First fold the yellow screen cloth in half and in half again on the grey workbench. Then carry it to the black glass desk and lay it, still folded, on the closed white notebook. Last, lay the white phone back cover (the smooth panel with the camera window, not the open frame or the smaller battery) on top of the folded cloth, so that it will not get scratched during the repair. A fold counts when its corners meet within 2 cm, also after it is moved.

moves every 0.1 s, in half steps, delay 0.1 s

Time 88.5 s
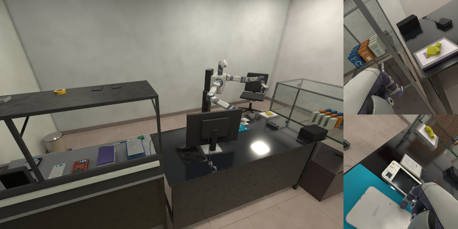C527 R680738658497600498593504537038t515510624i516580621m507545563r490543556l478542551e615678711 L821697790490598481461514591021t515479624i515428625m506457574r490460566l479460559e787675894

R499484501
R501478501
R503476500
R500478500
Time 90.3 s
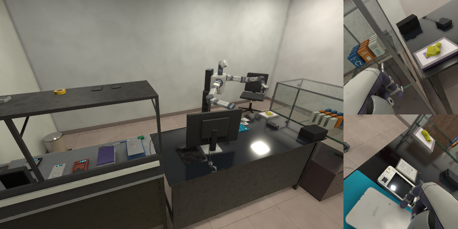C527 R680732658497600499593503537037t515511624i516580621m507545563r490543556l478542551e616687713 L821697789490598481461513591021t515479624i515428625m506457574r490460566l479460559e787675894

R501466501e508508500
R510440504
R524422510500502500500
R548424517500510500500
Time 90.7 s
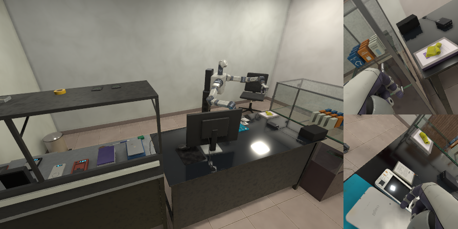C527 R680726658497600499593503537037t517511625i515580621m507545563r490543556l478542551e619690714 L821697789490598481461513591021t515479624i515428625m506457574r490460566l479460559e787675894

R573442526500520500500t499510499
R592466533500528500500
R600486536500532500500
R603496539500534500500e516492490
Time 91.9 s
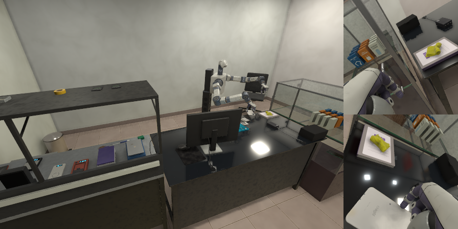C527 R733713678496600501598504481037t516511625i515580622m507545563r490543556l478542551e639690707 L821697789490598481461513591021t515479624i515428625m506457574r490460566l479460559e787675894

R604498538499534499500
R604498538500534500500
R603500539500532500500
R603498539500532500500
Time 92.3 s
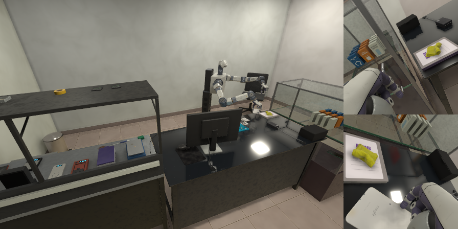C527 R754713685497600501591504460037t516511625i515580621m507545563r490543556l478542551e659696709 L821697789490598481461513591021t515479624i515428625m506457574r490460566l479460559e787675894

R603498539499534499500
R606498539499534499500
R606500539499534499500
R604500538500532500500t498510499
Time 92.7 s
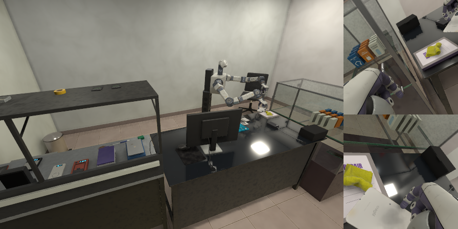C527 R774713693497600502580503440037t516511625i515580622m507545563r490543556l478542551e680697714 L821697789490598481461513591021t515479624i515428625m506457574r490460566l479460559e787675894

R603500539500532500500
R599506538500530500500
R596518538499528499500
R575532528497520500500t501510499
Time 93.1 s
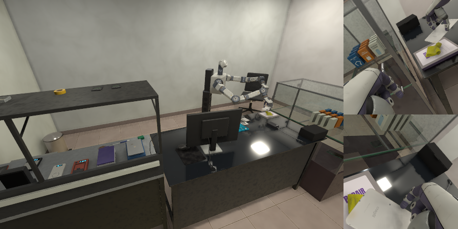C527 R794713701498600503565504424037t514511624i515580622m507545563r490543556l478542551e702693724 L821697789490598481461513591021t515479624i515428625m506457574r490460566l479460559e787675894

R545542517
R520540506
hold
hold
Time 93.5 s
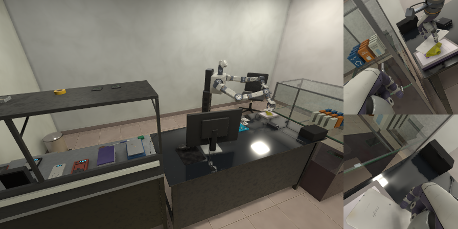C527 R805720705498600502558503419037t514511624i515580622m507545563r490543556l478542551e711691732 L821697789490598481461513591021t515479624i515428625m506457574r490460566l479460559e787675894

hold
R501518499
R501536496501500499500
R500548497
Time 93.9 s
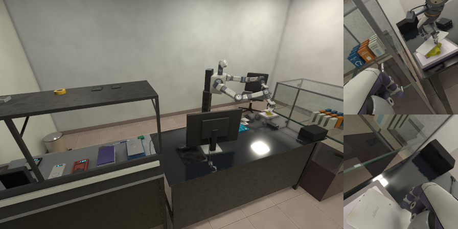C527 R805721705498600502558503419037t514511624i515580622m507545563r490543556l478542551e711692733 L821697789490598481461513591021t515479624i515428625m506457574r490460566l479460559e787675894

R501546499
R500540500t502510499
R500534500
R500520500
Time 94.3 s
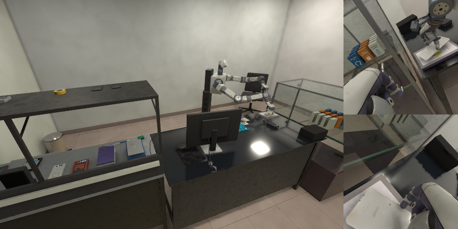C527 R805730704498600503558503419037t515511624i515580622m507545563r490543556l478542551e710696734 L821697789490598481461513591021t515479624i515428625m506457574r490460566l479460559e787675894

hold
hold
hold
Rt500505500i501496500
Rt499500500i500499500
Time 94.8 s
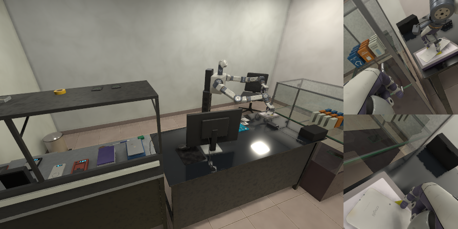C527 R805733704499600503558503419037t516511624i515580622m507545563r490543556l478542551e710697734 L821697789490598481461513591021t515479624i515428625m506457574r490460566l479460559e787675894

Rt500498500i500502504
hold
hold
hold
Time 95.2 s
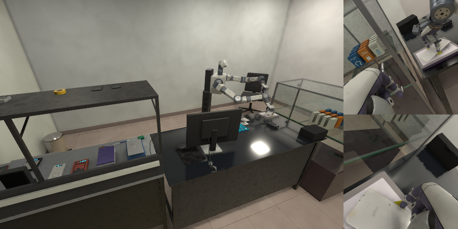C527 R805733704499600503558503419039t515510624i515583625m507545563r490543556l478542551e710697734 L821697789490598481461513591021t515479624i515428625m506457574r490460566l479460559e787675894

R501500499t500499500
R503498497
R503496497t500499501
R501494499t500499501
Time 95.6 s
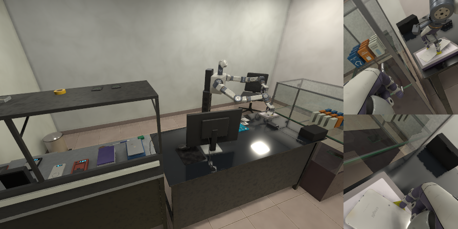C527 R806733704499600503558503419040t515509624i515583626m507545563r490543556l478542551e710696734 L821697789490598481461513591021t515479624i515428625m506457574r490460566l479460559e787675894

R500496497
hold
hold
hold
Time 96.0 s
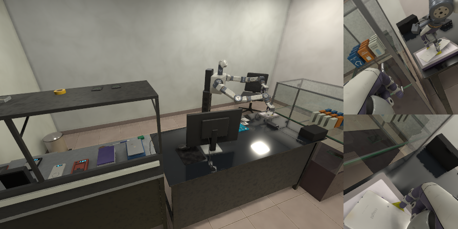C527 R806732704499600503558503419041t515508625i515583626m507545563r490543556l478542551e710696734 L821697789490598481461513591021t515479624i515428625m506457574r490460566l479460559e787675894

R501496499t500495500i500507501m500500501r500500501l500500501
R501494499t500488500i500514501m500499505r500499502l500498503
R501490499t500488500i500514500m500498507r500498506l501498505
R500486500i500508499m500499507r500499504
